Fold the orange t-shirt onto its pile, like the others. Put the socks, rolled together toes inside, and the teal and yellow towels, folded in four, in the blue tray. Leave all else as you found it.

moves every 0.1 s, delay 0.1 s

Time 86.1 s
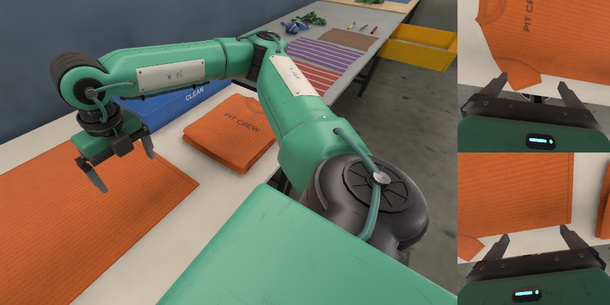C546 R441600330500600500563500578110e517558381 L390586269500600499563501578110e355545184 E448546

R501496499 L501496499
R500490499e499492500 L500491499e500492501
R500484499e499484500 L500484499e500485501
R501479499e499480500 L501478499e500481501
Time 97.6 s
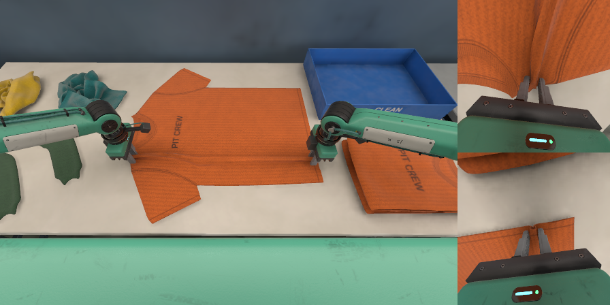C557 R569670349500600500499500400019e637585293 L413671350501600501499501400020e351578291 E500557

hold
hold
hold
R501504498500500500495 L500503499500500501495
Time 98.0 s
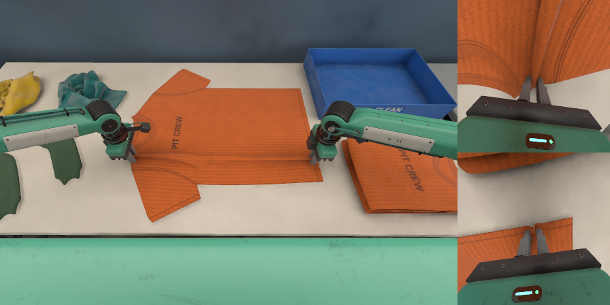C557 R569670349500600500499500400013e637585293 L413671350501600500499500400012e351578292 E500557

hold
hold
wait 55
R502496498 L499495498
R502488498 L499487498e498493499
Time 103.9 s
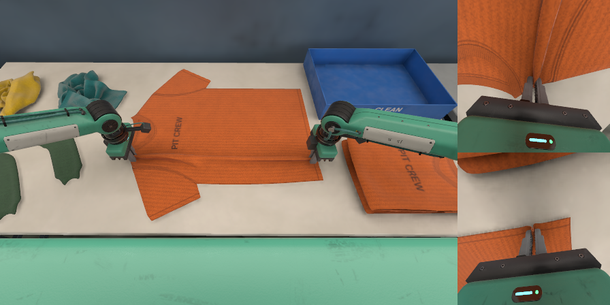C557 R569670349500600500499500400007e637585293 L413671351500600501499501400006e351578292 E500557

R502481499500500500495 L499481499e497489499
R501477499 L499478499500500500500
R501471498 L499471497
R501464498 L500464497
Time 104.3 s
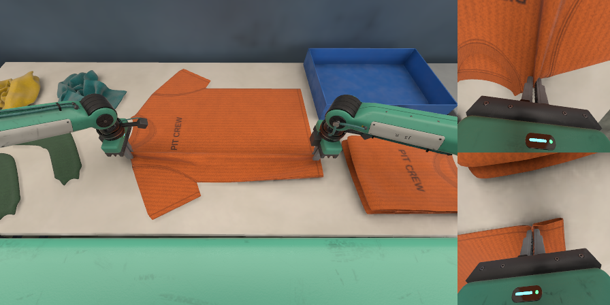C557 R570664348500600500499500400004e639582291 L413664350500600500499500400006e349574290 E500557

R500460497 L500460497
R500460498 L500460497
R501460498 L499460498
R501460498 L499461497e496484496
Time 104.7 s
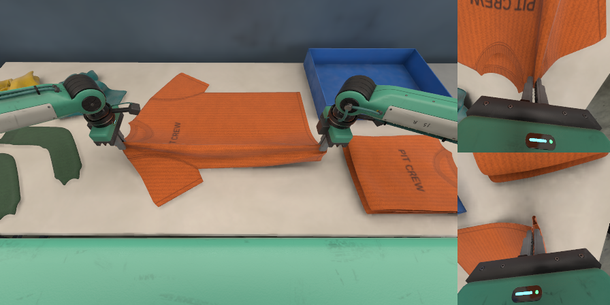C557 R570647348500600500499500400004e641576290 L413648349500600500499500400006e347569287 E500557

R500461497 L500461497
R500460497e502483501 L500460497
R501460497 L500460497
R501460498 L500460497
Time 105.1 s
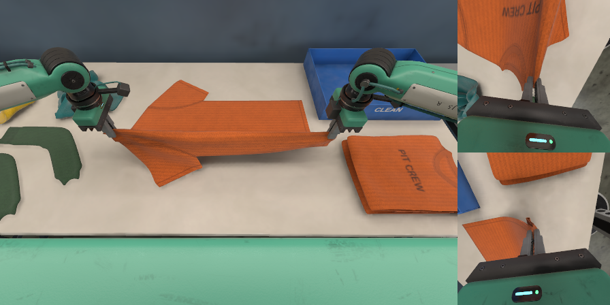C557 R570630347500600500499500400004e643569289 L412631348500600500499500400006e345563284 E500557

R501461498 L500460497
R501461497 L500460497
R501460497 L500460497e501486501
R500460497 L500460496e500485500
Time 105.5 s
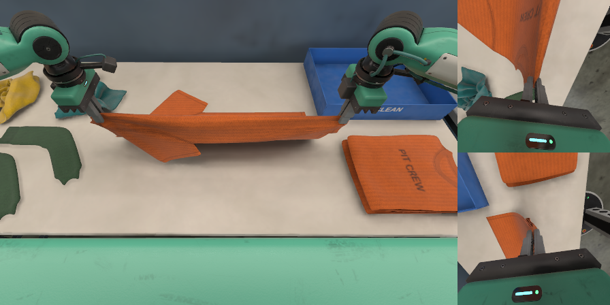C557 R570613346500600500499500400004e644563288 L412614347500600500499500400006e344558283 E500557

R500461493 L500461493
R500462489 L500462489
R501461488 L500461487
R501462488 L500462487500500499500
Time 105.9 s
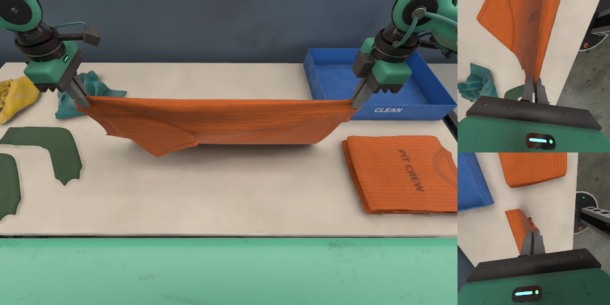C557 R570597343500600500499500400004e644558288 L412598345500600500499500400006e344553282 E500557

R501462488 L501463488
R500462488 L501462488
R500462488e498481500 L501461487e502484500
R501461487e499475497 L501461487
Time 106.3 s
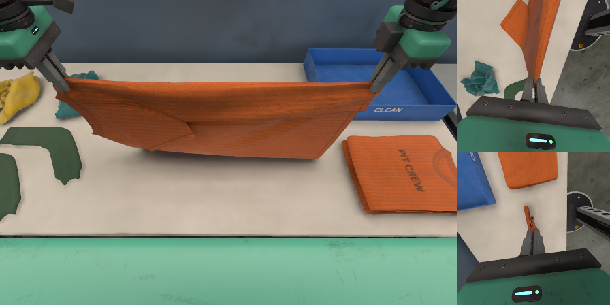C557 R570580339500600500499500400004e644553288 L413581340501600501499501400006e343549281 E500557

R501461487e499470494 L500462487
R501462487e498471494 L500462487
R500462488e497473495 L500462487
R500462488e496471493 L500462487e504479499
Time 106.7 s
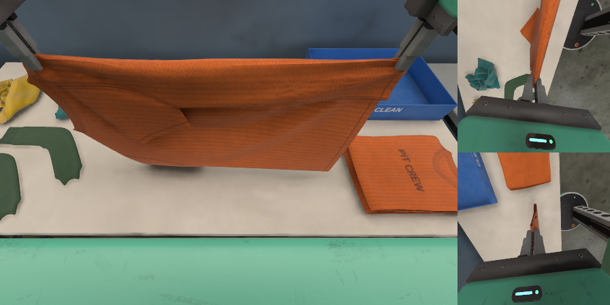C557 R571563334500600500499500400004e644540285 L413565335501600501499501400006e344543280 E500557

R501462488e496469491 L501462487e505473495
R501462487e496470489 L501462487e505472493
R501469489e496475490 L500469489e504476494
R500478492e496480492 L500478492e503481494
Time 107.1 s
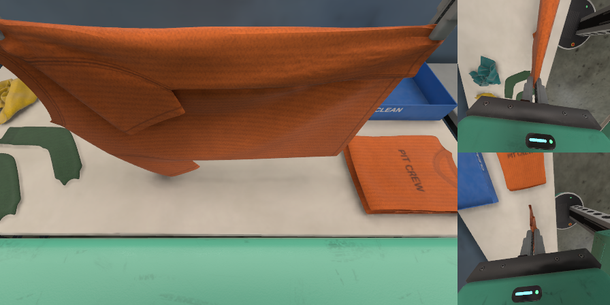C557 R571547329500600500499500400004e642528281 L413548330500600500499500400006e345532278 E500557

R500483494e496482492 L500483494e503483494
R500484495e497484492 L500484495e503485494
R500489495e498490496 L500489496e503490496
hold
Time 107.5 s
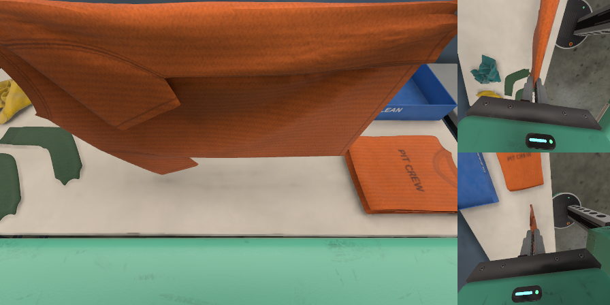C557 R571539326500600500499500400004e641520277 L413540328500600500499500400006e346525275 E500557

R501500499
hold
hold
hold
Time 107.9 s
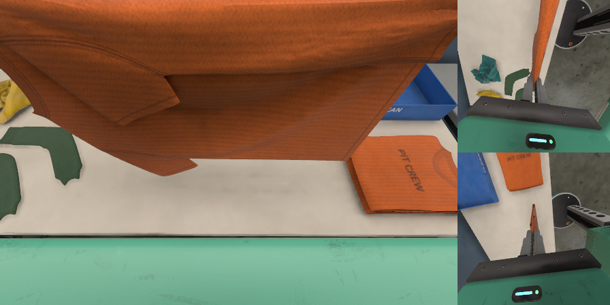C557 R571538326500600500499500400004e641519277 L413539327500600500499500400006e347524274 E500557

L500499497
R501499497
hold
hold
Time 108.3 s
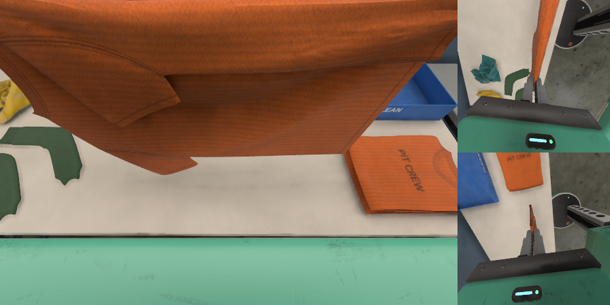C557 R571538326500600500499500400004e641519276 L413539327500600500499500400006e346524274 E500557

hold
hold
hold
L500499498
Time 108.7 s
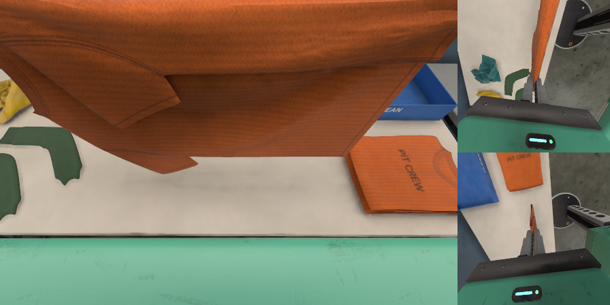C557 R571538326500600500499500400004e641519276 L413539327500600500499500400006e346524274 E500557

hold
hold
R500505506 L500505506
R499511513 L500511513
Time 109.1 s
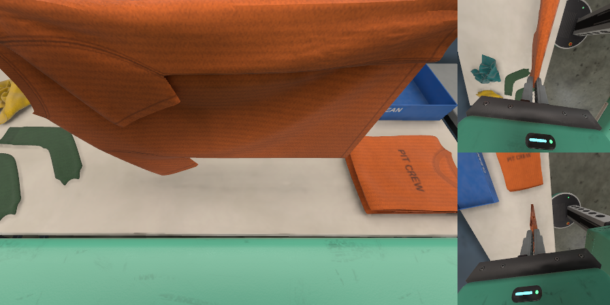C557 R571538326500600500499500400004e641519276 L413539327500600500499500400006e346524274 E500557

R499515517 L500514517
R499515518 L500515518
R500518520 L500519520
R500522523e495504512 L499522523
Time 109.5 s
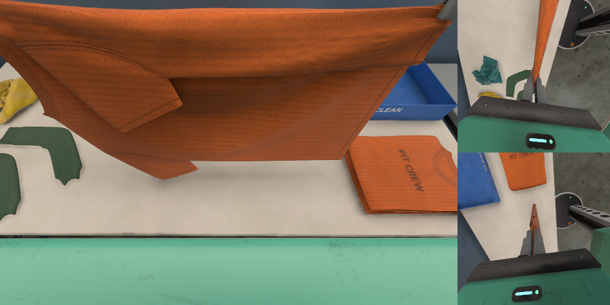C557 R570544333500600499499499400004e640521280 L413545334500600500499500400006e347526277 E500557

R500525525e494504513 L499524526
R499525526 L499525527
R499525526 L499525526
R500525526 L499524526e506505514
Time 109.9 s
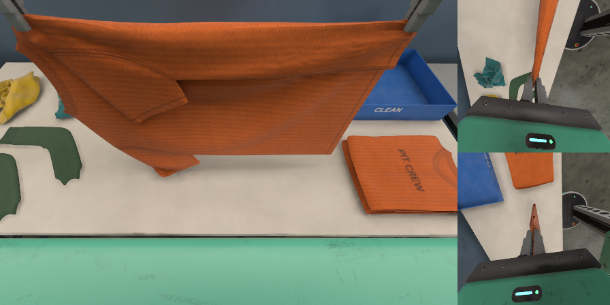C557 R570555344500600499499499400004e638523285 L413556345500600500499500400006e349528282 E500557

R500525526 L499524526e507503514
R500525526 L499525526e508504516
R500524526 L500524526e509505517
R499525526 L499525526
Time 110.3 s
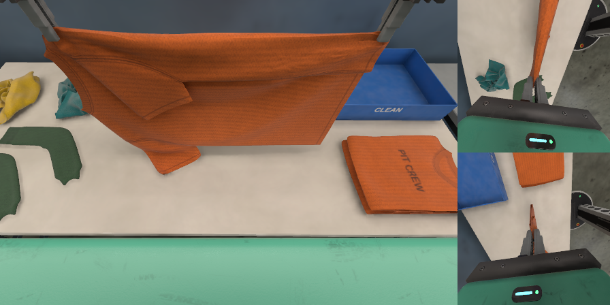C557 R570566356500600499499499400004e635527291 L412567357501600500499500400006e351531288 E500557

R499525526 L499524526
R500524526 L499524526
R500524526 L499524526
R500525526e487506517 L499525526
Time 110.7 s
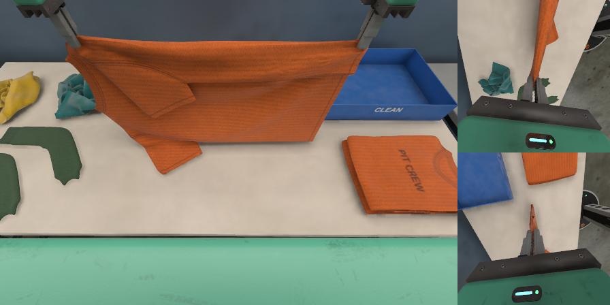C557 R570577368500600499499499400004e631530298 L412578369501600500499500400006e355534295 E500557

R500525526 L499525526
R499525525 L499524526e515506520
R499525525 L499524526e516506520
R500524526 L500524526
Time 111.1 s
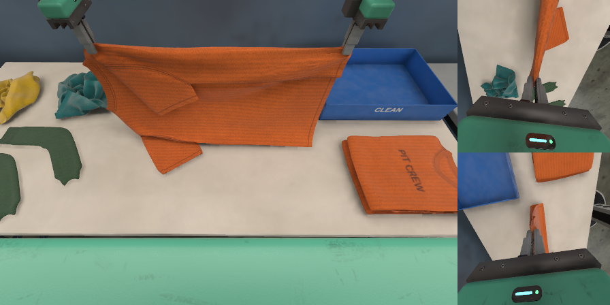C557 R569589379500600499499499400004e626534305 L412590381501600500499500400006e360537302 E500557

R500524526 L500524526
R500524525 L499523525
R500520519 L499520519
R500515513 L500515513
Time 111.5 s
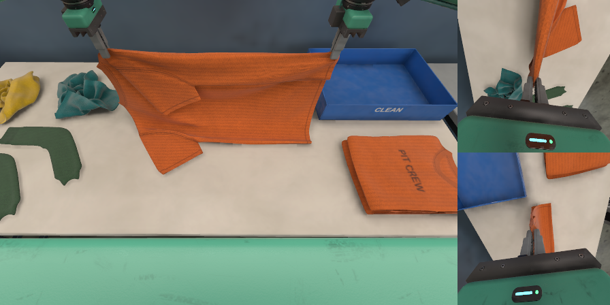C557 R569600391500600499499499400004e620539313 L412601393501600500499500400006e367541310 E500557

R500512510 L500512510
R500511508 L500511508
R500507505 L499507505
hold
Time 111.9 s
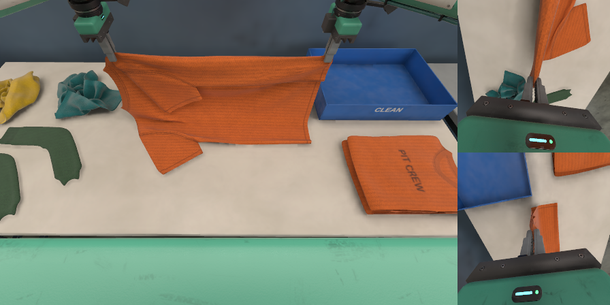C557 R569606397500600500499500400004e616542316 L412607398501600500499500400006e370545314 E500557

hold
hold
hold
hold
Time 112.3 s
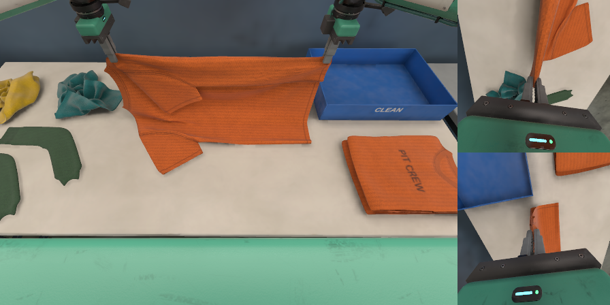C557 R569607397500600500499500400004e616543316 L412608399501600500499500400006e370545314 E500557

hold
hold
hold
hold
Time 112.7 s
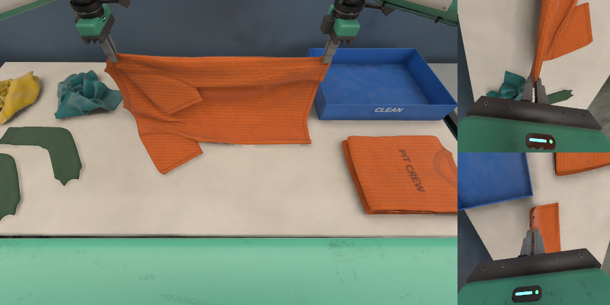C557 R569607397500600500499500400004e616543316 L412608399501600500499500400006e370545314 E500557

hold
hold
hold
hold
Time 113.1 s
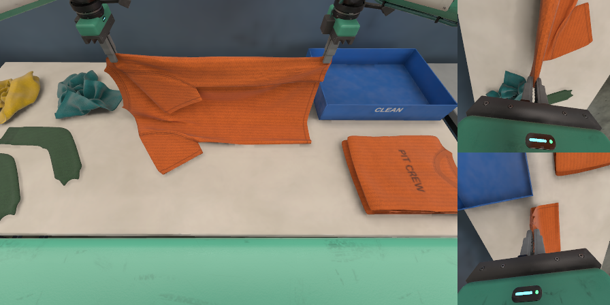C557 R569607397500600500499500400004e616543316 L412608399501600500499500400006e370545314 E500557

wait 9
R501502489 L501502489e497498497
R501506479 L501506480
R501508476 L500508476
R501510477 L500510477
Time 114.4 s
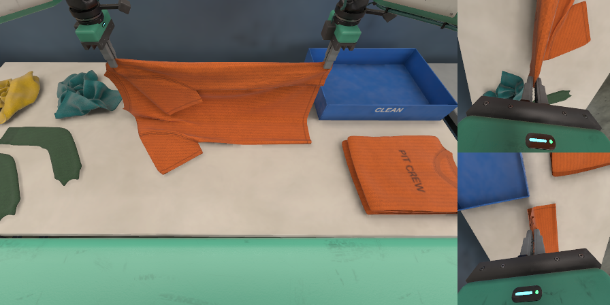C557 R569609392500600500499500400004e619543314 L412610394501600500499500400006e368545311 E500557

R501512479 L500512479
R501513479500500500500 L501513479
R501516478503500500500e512503490 L501516478502500501500
R501519476505500500500 L501519476505500501500
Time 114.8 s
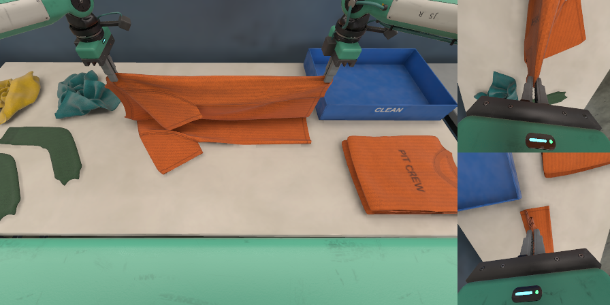C557 R570615383500600501499501400004e624545310 L412616385501600501499501400006e362547306 E500557

R501520475506500500500 L501520475507500500500
R501522475507500500500 L500521476507500500500e486506484
R501521476507500500500 L500521476506500500500
R501521476506500500500 L501521477506500500500
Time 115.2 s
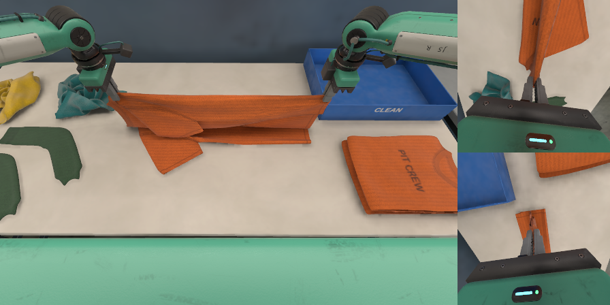C557 R570624373500599511499511401004e632547303 L412626375500599511499511401006e355550299 E500557

R501522476506500500500 L501522476507500500500
R501522476507500501500 L501522476507500500500
R501521476507500501500 L500521476507500500500
R501521476507500500500 L500521476506500500500
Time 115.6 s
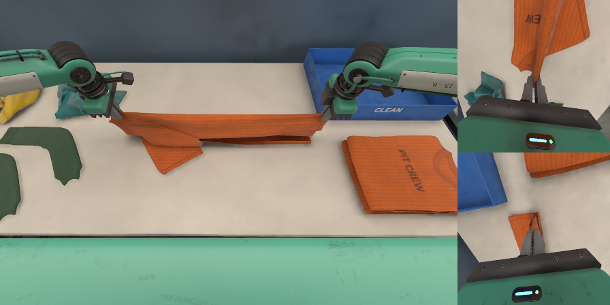C557 R570634363500598520499520402004e638551296 L412635365500598521499521402006e349554291 E500557

R501520476507500500500e508507489 L501521476506500500500
R501521476506500500500e507509490 L501521476507500501500
R501521476506500500500e507511490 L500521476507500501500
R501522476507500500500 L500521476506500500500
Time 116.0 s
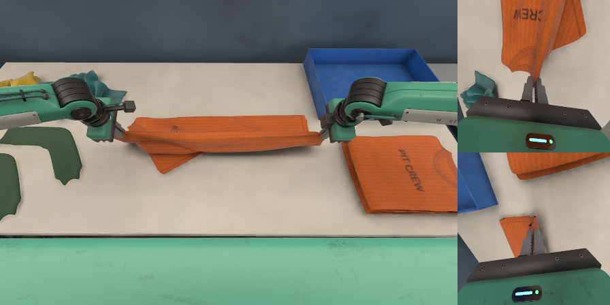C557 R570644354500596529499529404004e642555291 L412645355499595530499530405006e345558285 E500557

R501520476507500500500 L500521476506500500500
R501521476507500500500 L501521476507500500500
R501521476507500500500 L501521476507500500500
R501521476507500500500 L500521476506500501500
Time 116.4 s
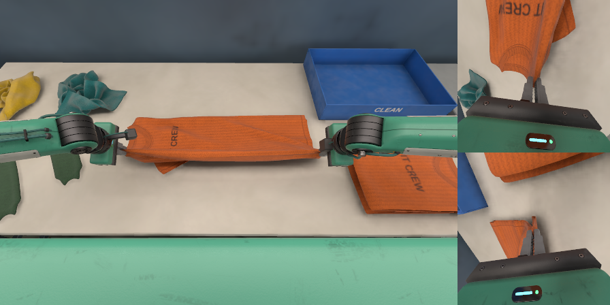C557 R570653344500592539499539408004e645562286 L413654345500592540499540408006e342563278 E500557

R501521476507500500500 L500521476506500501500e498510493
R501520476506500500500 L500521477506500500500e497509492
R501516481 L501516482504500500500e498508495
R500511486 L501511486e500506499
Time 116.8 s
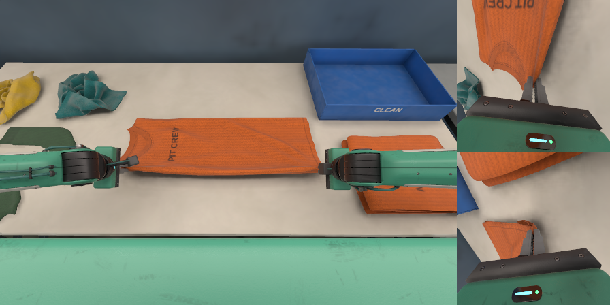C557 R570662334500588547499547412004e647569281 L413664335500588547499547412006e340568274 E500557

R500510489501500500500e502511494 L501509488
R500509489e502513492 L500509489
L500505493
R500500497500500500500
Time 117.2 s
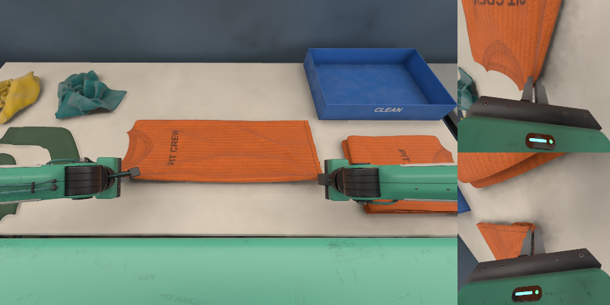C557 R570666329499588548499548412004e648573278 L413667331499588548499548412006e340570273 E500557

hold
hold
hold
hold
hold
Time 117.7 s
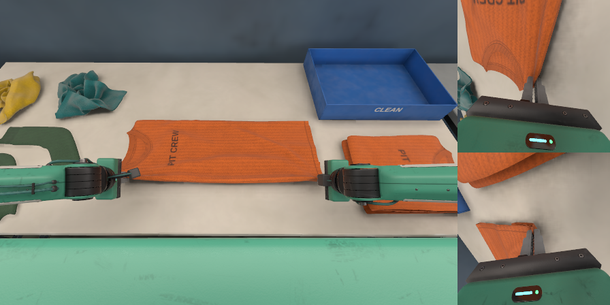C557 R570666329499588547499547412004e648574278 L413667331499588548499548412006e340571273 E500557

hold
L500499500
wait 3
L500499498
R501500496 L500500495
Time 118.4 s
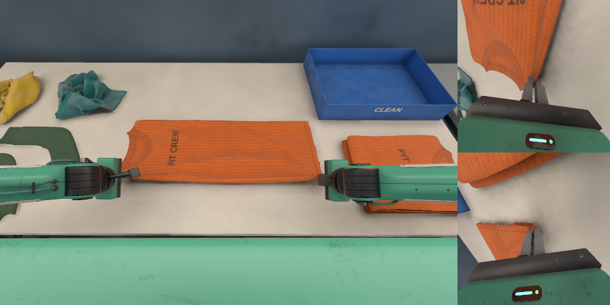C557 R570666329499588548499548412004e648573278 L413667331499588548499548412006e340571273 E500557

R501500493500500500524 L500500493500500500522
R500499494 L500500494
R500497495500500500514 L500497495501500500510
R500491492 L501491492
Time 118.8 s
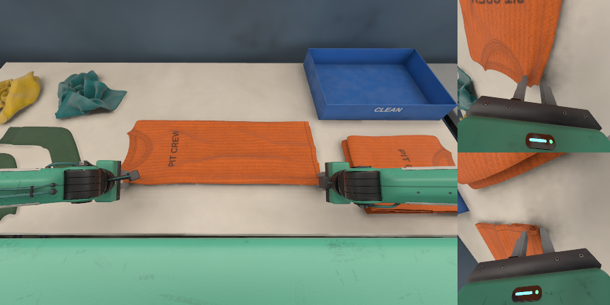C557 R570666328499588547499547412030e648574277 L413668329499588548499548412030e340571272 E500557

R500485486501500500503 L501484486500500500503
R501481483 L501481483
R500480484499499500504 L501481484499499500504
R496481495496494498500 L504482491496494498500
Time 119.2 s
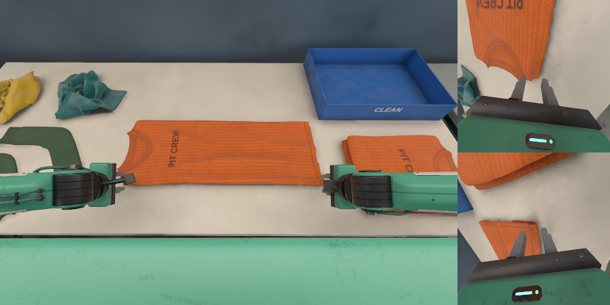C557 R571660322499588548499548412037e651572273 L413661324499588548499548412037e338569267 E500557

R492482505492488495504 L508482498493488495504
R490481510490486494500 L510482501491486494500
R490480509490486495504e493483520 L510483500490486494504
R490479508491485495500e492481521 L511482500490485494500
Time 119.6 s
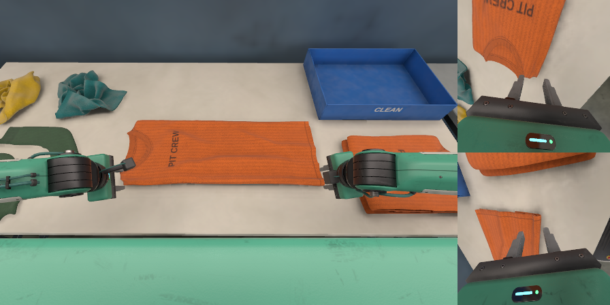C557 R567652324498593537517537409045e650567275 L416653322498593538517537409045e338567268 E500557

R491479508491485495504 L511481500490485494504
R491480508490485494500 L510481499490486494500e506490515
R491481508491486495500 L510483500491487495500e505492514
R494488505494492497500 L507489500495492497500e502496508
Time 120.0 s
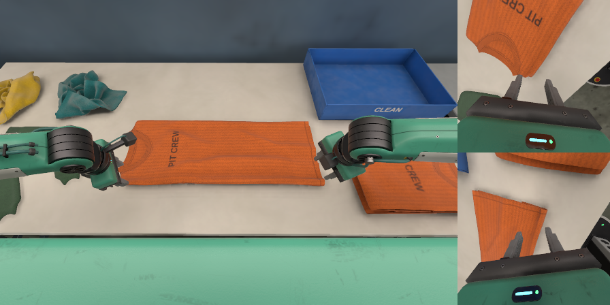C557 R563644328499597523540521411049e646560284 L421646323499597523539521411049e340564274 E500557

hold
hold
R500498498501500500500 L500499498500500500500
R500499499
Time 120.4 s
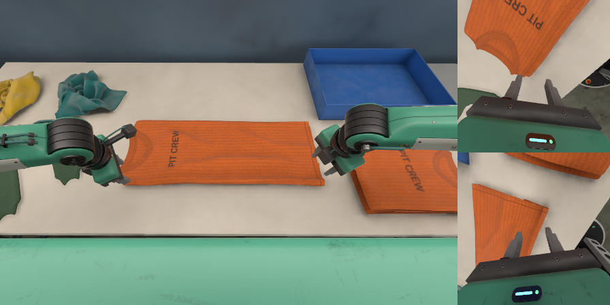C557 R562641329500598519544517412049e644557288 L422644323500598520544518412049e340563275 E500557

hold
hold
hold
R484502512499492499503 L516502501499492499503
